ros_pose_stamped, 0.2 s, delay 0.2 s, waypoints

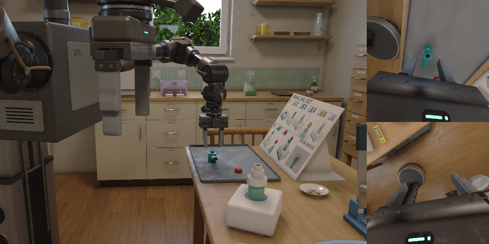R 388 -417 360, 0 0 -100, 0 -100 0, 110. L 448 427 80, 0 0 -100, 95 31 0, 50. Base. Camera 525 -812 442, -16 96 -21, 99 16 1
right_pose: {position: {x: 0.3884, y: -0.4167, z: 0.3604}, orientation: {x: -1.000, y: 0.000, z: 0.000, w: 0.000}}
right_gripper: {position: 0.1100}
left_pose: {position: {x: 0.4478, y: 0.4268, z: 0.0797}, orientation: {x: 0.587, y: 0.809, z: -0.002, w: 0.001}}
left_gripper: {position: 0.0500}
base: {forward: 0.0000, left: 0.0000, turn_left: 0.000}

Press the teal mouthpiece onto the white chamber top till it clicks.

right_pose: {position: {x: 0.3880, y: -0.4171, z: 0.3604}, orientation: {x: -1.000, y: 0.000, z: 0.000, w: 0.000}}
left_pose: {position: {x: 0.4472, y: 0.4262, z: 0.0548}, orientation: {x: 0.587, y: 0.809, z: -0.002, w: 0.001}}
base: {forward: 0.0000, left: 0.0000, turn_left: -0.001}
